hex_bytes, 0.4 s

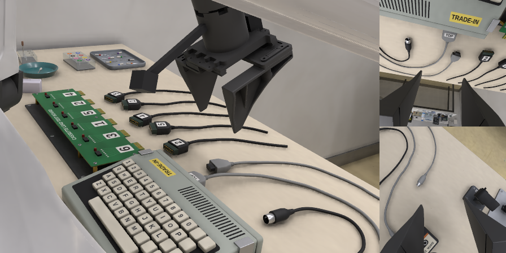R 259 221 231, 37 85 37, 93 -31 -20, 75. L 56 222 535, 36 90 24, -55 0 83, 75. Camera 344, 3 42 91, 100 -8 0

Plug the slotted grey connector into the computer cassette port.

done
